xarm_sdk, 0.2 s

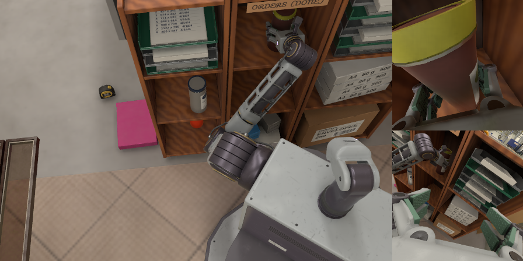R 472 -75 1015, 55 70 -46, 82 -53 18, 112. L 610 388 881, 67 57 -48, 64 -76 -1, 70. Camera -321 93 2007, 35 27 -90, 53 -85 -4
right.set_servo_cartesian([471.6, -75.4, 1014.8, 158.2, -60.5, 76.2])
right.set_gripper_position(849)
left.set_servo_cartesian([610.3, 388.5, 881.0, -179.3, -61.4, 39.5])
left.set_gripper_position(534)

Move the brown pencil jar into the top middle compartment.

right.set_servo_cartesian([472.0, -75.1, 1014.6, 158.2, -60.5, 76.3])
left.set_servo_cartesian([610.1, 388.5, 879.5, -179.4, -61.4, 39.6])
left.set_gripper_position(763)
